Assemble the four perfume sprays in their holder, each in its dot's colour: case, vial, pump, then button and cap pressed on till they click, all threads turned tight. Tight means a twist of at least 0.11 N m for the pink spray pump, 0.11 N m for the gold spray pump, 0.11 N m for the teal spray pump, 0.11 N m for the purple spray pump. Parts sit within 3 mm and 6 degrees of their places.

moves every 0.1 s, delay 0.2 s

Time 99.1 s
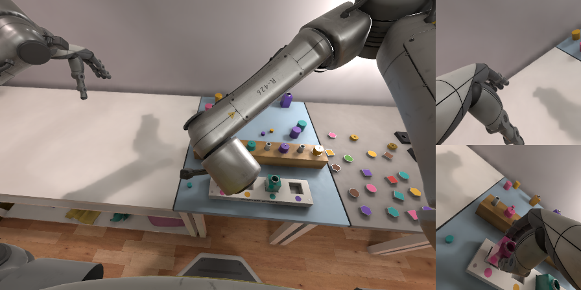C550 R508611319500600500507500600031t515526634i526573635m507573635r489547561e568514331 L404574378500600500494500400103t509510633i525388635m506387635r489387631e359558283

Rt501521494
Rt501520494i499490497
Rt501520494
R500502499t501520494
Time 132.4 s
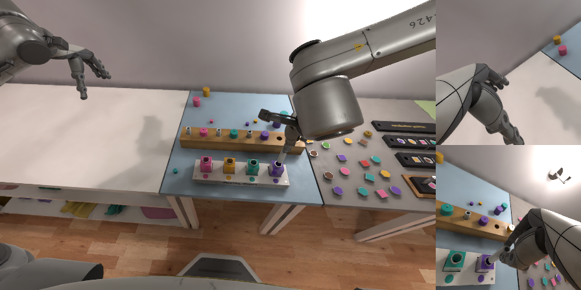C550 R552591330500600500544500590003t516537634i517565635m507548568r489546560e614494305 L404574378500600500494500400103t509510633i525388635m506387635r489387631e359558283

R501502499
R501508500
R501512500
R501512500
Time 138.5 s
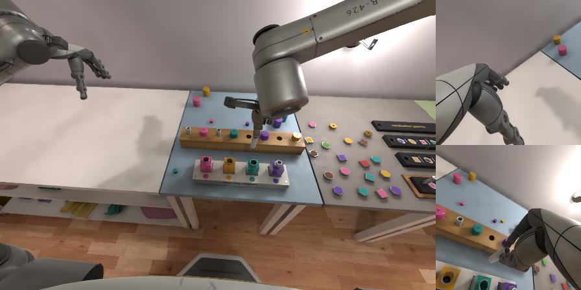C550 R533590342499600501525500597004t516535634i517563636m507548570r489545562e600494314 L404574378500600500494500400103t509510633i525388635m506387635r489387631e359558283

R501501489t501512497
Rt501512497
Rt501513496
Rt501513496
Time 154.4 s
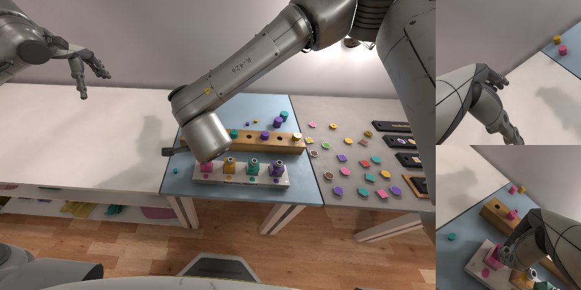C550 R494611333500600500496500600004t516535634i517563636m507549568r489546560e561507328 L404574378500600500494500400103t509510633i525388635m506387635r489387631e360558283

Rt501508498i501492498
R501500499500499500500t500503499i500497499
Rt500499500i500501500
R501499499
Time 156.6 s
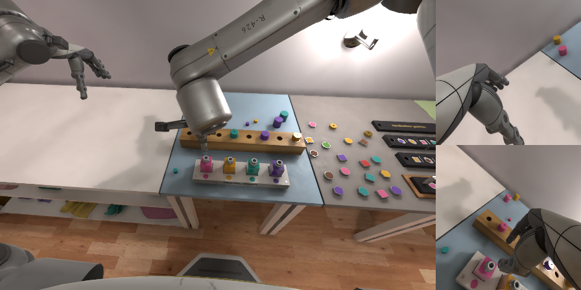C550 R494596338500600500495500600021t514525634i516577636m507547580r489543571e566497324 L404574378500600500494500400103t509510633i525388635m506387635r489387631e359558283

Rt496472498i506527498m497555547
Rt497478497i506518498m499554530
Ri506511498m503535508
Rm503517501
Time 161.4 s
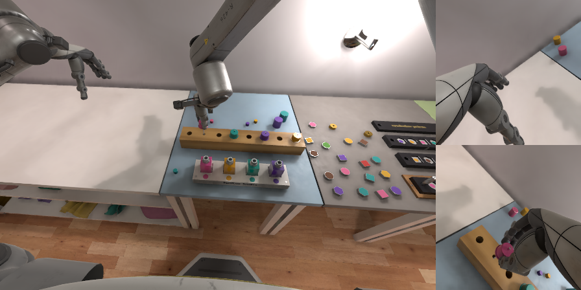C550 R490601364500600500474500597022t515529634i526568635m507567635r489545561e544483312 L404574378500600500494500400103t509510633i525388635m506387635r489387631e360558283

R506486457499461500500t502521494i498490497e518480483
R505492464499460500500t502521494e482479474
R504496471499463500500t502520494e463483473
R503499474499464500500t502520494e468491482
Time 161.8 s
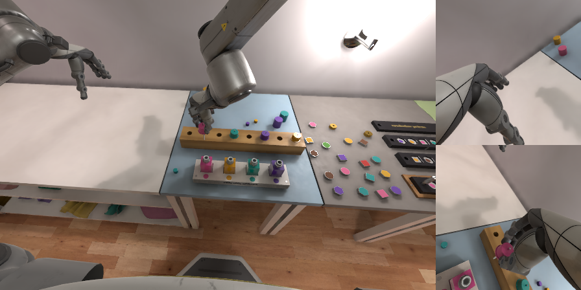C550 R492592348500600501438500579021t515530634i526568635m506567635r489547560e553472304 L404574378500600500494500400103t509510633i525388635m506387635r489387631e359558283

R504501475499463500500t502520494e482500495
R505502479500465500500t502520494e497504504
R505503484499471500500t502520494e506507510
R503502489499479500500t502520494e505507509
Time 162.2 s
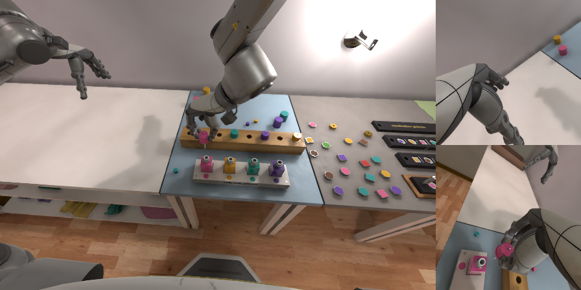C550 R493591338500600500407500537021t515530634i526568635m506567635r489547560e545467297 L404574379500600500494500400103t509510633i525388635m506387635r489387631e360558283

Rt502520494e500504505
R500500497500497500500t502520494
Rt501520494
Rt501520494
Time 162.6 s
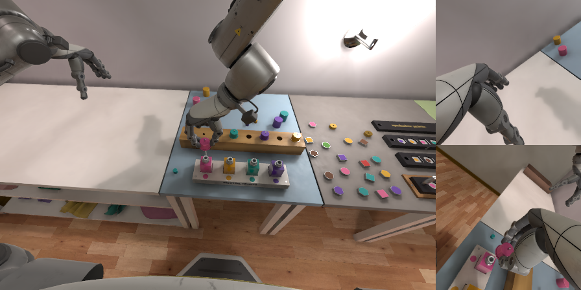C550 R494592333500600500400500507021t515530634i526568635m506567635r489547560e547469299 L404574378500600500494500400103t509510633i525388635m506387635r489387631e359558283

R501501500t501520494
R500506499t501520494
R500511498t501520494
R500513498t501520494
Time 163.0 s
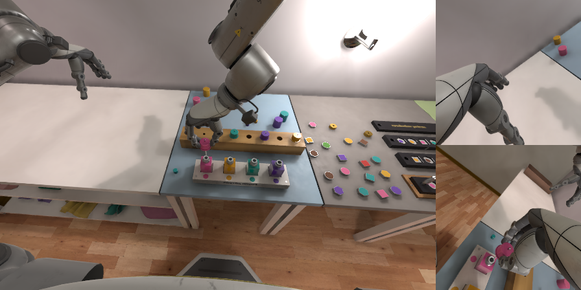C550 R494592333500600500400500507021t515530634i526568635m506567635r489547560e547469300 L404574378500600500494500400103t509510633i525388635m506387635r489387631e359558283

R501515499t501520494
R501520500t501520494
R501523499t501520494
R501523499t501520494i498489496
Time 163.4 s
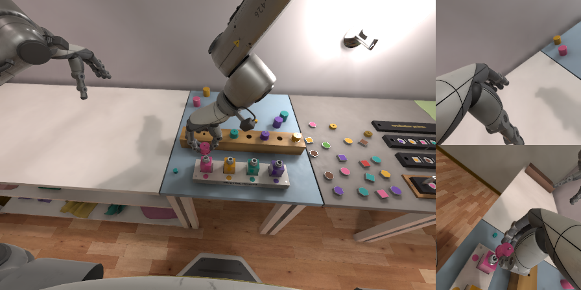C550 R494597333500600500400500507021t515530634i526568635m506567635r489547560e548473304 L404574378500600500494500400103t509510633i525388635m506387635r489387631e360558283

R501518499t501520494
R501513499t501520494
R501509499t501520494i498490497
R501508499t501520494
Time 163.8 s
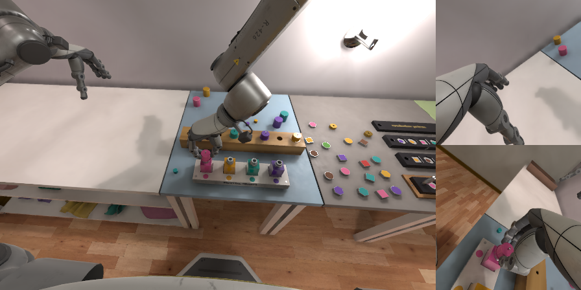C550 R494607333500600500400500507021t515530634i526567635m506567635r489547560e551481312 L404574378500600500494500400103t509510633i525388635m506387635r489387631e359558283

R501505499t500516496i499492498m501493498
R501503499t500515496
Rt500517495i499491497m500492497
Rt501520494i498490497m499491496
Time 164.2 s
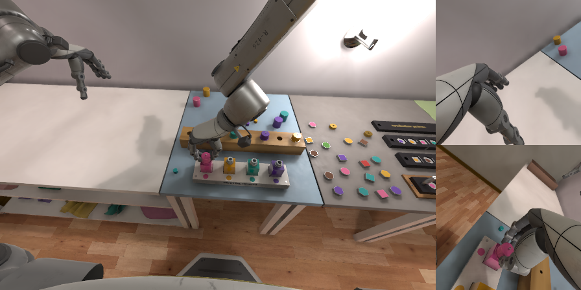C550 R494610333499600500400499507021t515530634i525568635m506567635r489547560e552484314 L404574378500600500494500400103t509510633i525388635m506387635r489387631e359558283

Rt501521494m499490496
R501502499500506500500t501521494
R500502499500521500500t501521494m500491497
R500503498500534500500t501521494e565534524
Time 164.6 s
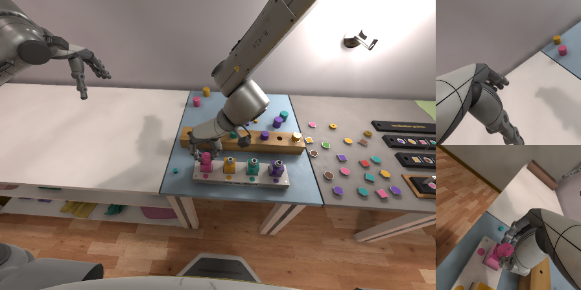C550 R494610334499600500400499508021t515529634i526567635m506566635r489547560e552484315 L404574379500600500494500400103t509510633i525388635m506387635r489387631e359558283

R503504497499543499500t501521494e572552529
R504503498499550500500t501521494e549556527
R502502499500556500500t502521494m500490496e508543521
R500502498501559500500t502521494
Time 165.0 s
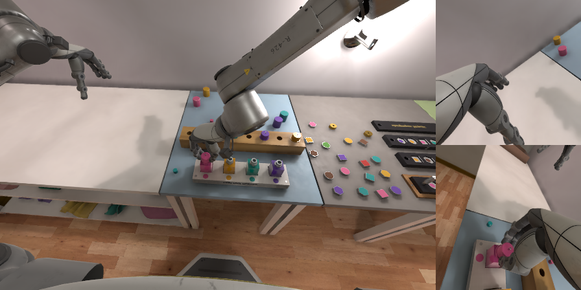C550 R494610333501600499416501554021t515530634i525567635m506567635r489547560e571493321 L404574379500600500494500400103t509510633i525388635m506387635r489387631e359558283

R500502498501560500500t502521494
R500502498501561500500t502521494e447517509
R500502499501561500500t502521494
R500502498500561499500t502521494
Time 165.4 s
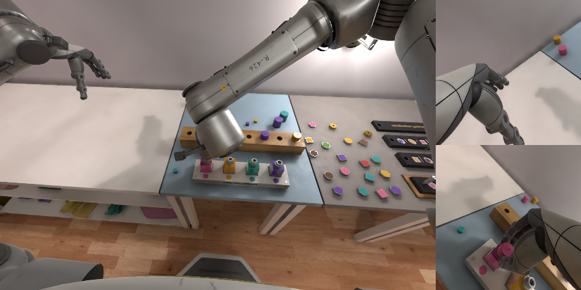C550 R494610334499600499483501598021t515530634i526567635m507567635r489547560e568507328 L404574378500600500494500400103t509510633i525388635m506387635r489387631e359558283

R500502498500560499500t502521494e457517501
R501502498500560499500t502521494
R500502499500560499500t502521494
R500502499500560500500t502521494e484526504
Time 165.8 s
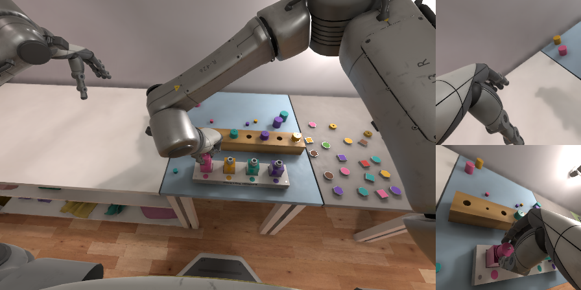C550 R494610334499600500563500578021t515530634i526567635m507567635r489547560e550513329 L404574378500600500494500400103t509510633i525388635m506387635r489387631e359558283

R500502499500561500500t502521494
R500502499500561500500t502521494
R500502499500560500500t502521494
R500502500500560500500t502521494
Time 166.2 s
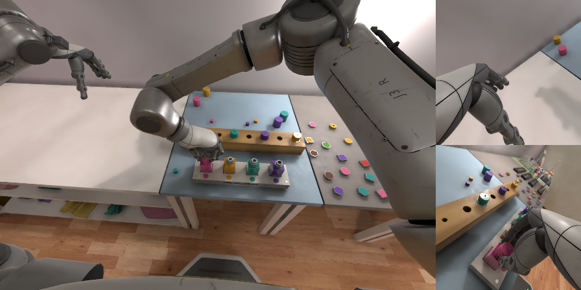C550 R494610333500600500600500504021t515530634i526567635m507567635r489547560e543521331 L404574378500600500494500400103t509510633i525388635m506387635r489387631e360558283

R501502500500561501500t502521494
R501502500500561501500t502521494
R501502500500561501500t502521494
R501501500500561501500t502521494e544512503
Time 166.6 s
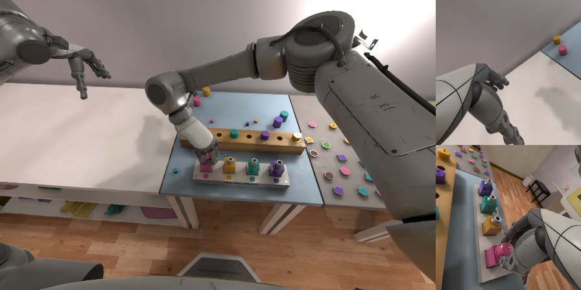C550 R494610333500600500569500428021t515530634i526567635m507567635r489547560e549532333 L404574378500600500494500400103t509510633i525388635m506387635r489387631e360558283

R501501500500561501500t502521494
R501501500500561501500t502521494
R501501500500561501500t502521494
R501502500500561501500t502521494
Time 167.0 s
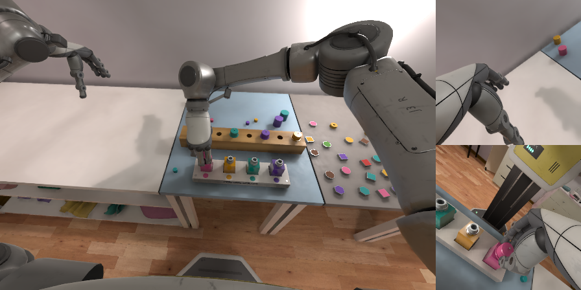C550 R494609333500600501492501400021t515530634i526568635m507567635r489547560e567535335 L404573378500600500494500400103t509510633i525388635m506387635r489387631e360557283

R502501500500561501500t502521494
R502501499500561501500t502521494
R502501499500557502500t502521494
R501501499500549502500t502521494
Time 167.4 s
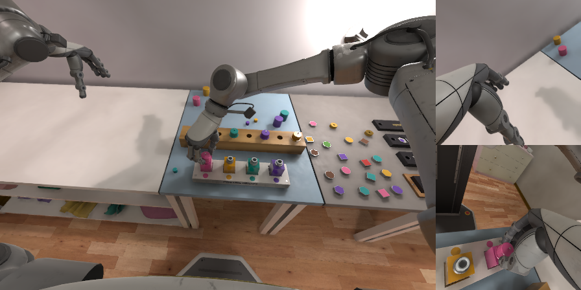C550 R494609333501600501420501441021t515530634i526567635m507567635r489547560e587532332 L404573378500600500494500400103t509510633i525388635m506387635r489387631e359557283

R501501498500541501500t502521494
R500501498500536501500t502521494
R500501497500534501500t502521494
R500500497500534500500t502521494e435437484
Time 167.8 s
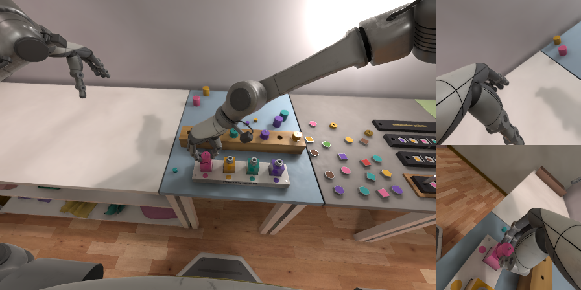C550 R494609333500600500400500502021t515530634i526567635m507567635r489547560e591514327 L404573378500600500494500400103t509510633i525388635m506387635r489387631e359557283

R501500499500530500500t503521494
R504502502501518499500t503521494
Rt503521494
R502501500501501500500t503521494
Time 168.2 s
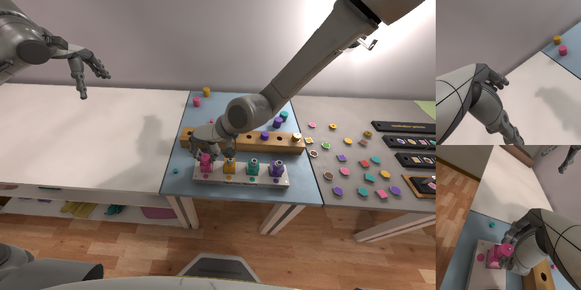C550 R494611333500600499410500544021t515530634i526567635m507567635r489547560e570492321 L404574378500600500494500400103t509510633i525388635m506387635r489387631e360558283

Rt503521494
Rt503521494
Rt502513497i499494498m500494498
Rt500502500i500499500m500499500
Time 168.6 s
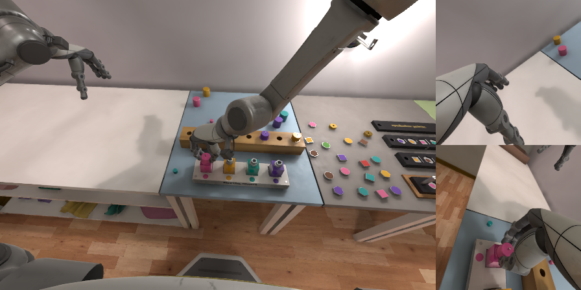C550 R494611334500600500411500546021t515530634i526567635m507567635r489547560e567490319 L404574378500600500494500400103t509510633i525388635m506387635r489387631e359558283

Rt500499500i500501500m500501500e504505503
R501500498500499500500
Ri500501500m500501500
Rt500499500i500501500m500501500
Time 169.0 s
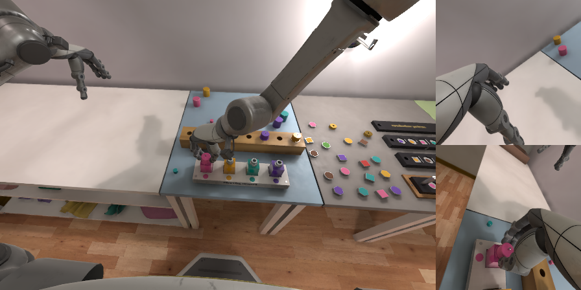C550 R494611334500600500411500546024t515528634i526568635m507568635r489547560e567490319 L404574378500600500494500400103t509510633i525388635m506387635r489387631e359558283

R501499499500497500500t499496500i500504500m500504500e510508504
R501497499500491500500t499492500i500510500m500511500r500498504e522515507
R501497499500483500500t499492500i500511500m500513500r500497507
R501497499500474501500t499496500m500508500r500497507
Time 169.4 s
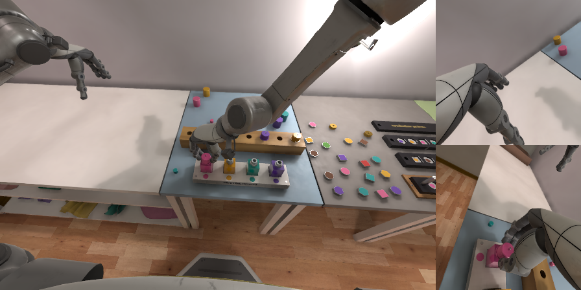C550 R494611333500600500409500542029t514525634i526571635m507571635r489547560e570491320 L404574378500600500494500400103t509510633i525388635m506387635r489387631e360558283

R501499499500468501500t500499500i500503500r500499506
R502499500500466500500t500501500r500500504
R501499500500463500500r500500503
R500499500500455500500
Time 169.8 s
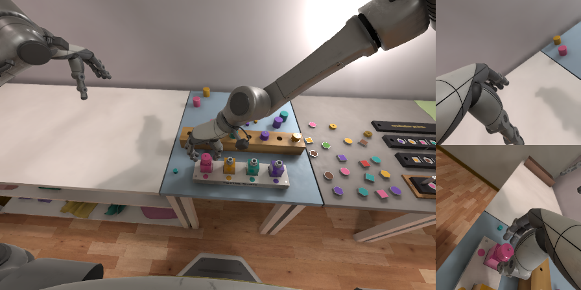C550 R494610333500600500400500506045t514520634i526581636m507581635r489544569e584503324 L404574378500600500494500400103t509510633i525388635m506387635r489387631e359558283

R501500500500447500500
R501500499499442500500
R500499499499439500500
R499499498499438500500
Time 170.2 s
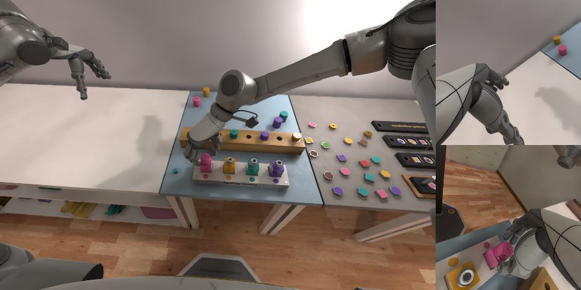C550 R494610333500600501418501443044t514520634i526581636m507581635r489543571e589523330 L404574378500600500494500400103t509510633i525388635m506387635r489387631e359558283

R499499498500439499500
R500499498501438499500
R500499499501438499500
R500499499501438499500
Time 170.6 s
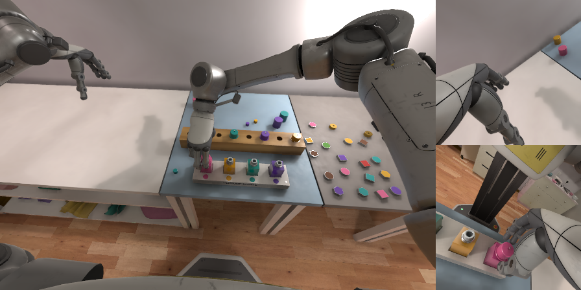C550 R494610333499600500490500400044t514520634i526581636m507581635r489543571e572531334 L404575378500600500494500400103t509510633i525388635m506387635r489387631e359558282

R500499498501438498500
R500499498501439498500e456482491
R500499498501438499500
R500499498501438499500
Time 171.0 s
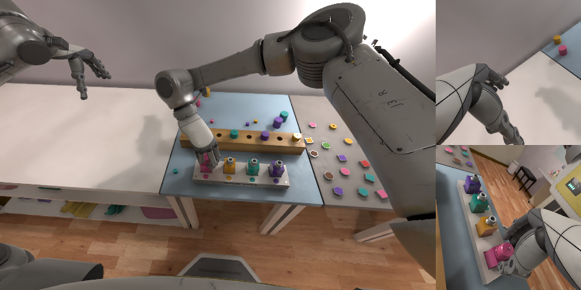C550 R494610333499600499570500429044t514521634i526581636m507581635r489543571e552529333 L404575378500600500494500400103t509510633i525388635m506387635r489387631e360558283

R500499499502438499500
R501499499502438499500
R501499499501438500500
R501499499501438500500e506472493
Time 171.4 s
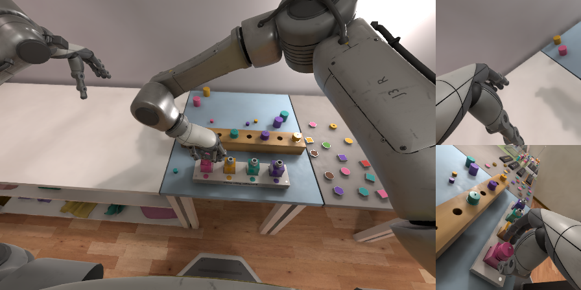C550 R494610333499600499600501507044t514521634i526581636m507581635r489543571e542520330 L404574378500600500494500400103t509510633i525388635m506387635r489387631e360558283

R500499499501438500500
R500498499501439500500
R501499498500439500500
R501499498500439500500
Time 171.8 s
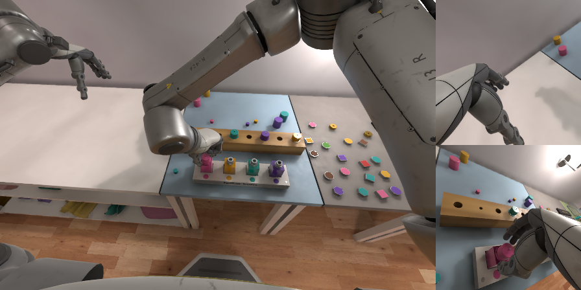C550 R494610334500600500558500582044t514521634i526581636m507581635r489543571e545510327 L404574378500600500494500400103t509510633i525388635m506387635r489387631e360558283

R501499499500438501500e547485496
R501499499500438501500
R502498498500440501500e547488492
R502498498500442501500
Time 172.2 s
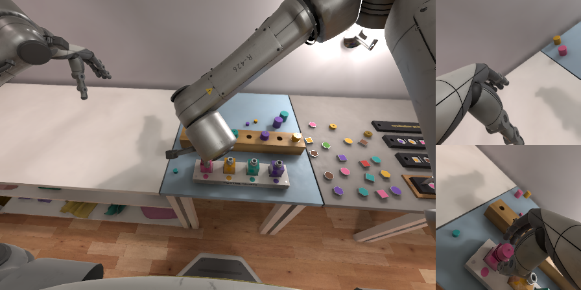C550 R494610334501600500475500597044t514521634i526581636m507581635r489543571e560502326 L404574378500600500494500400103t509510633i525388635m506387635r489387631e359558283

R501499498499443501500e499470483
R499499499499445502500
R499497500500448502500e437463476
R501497500500465501500
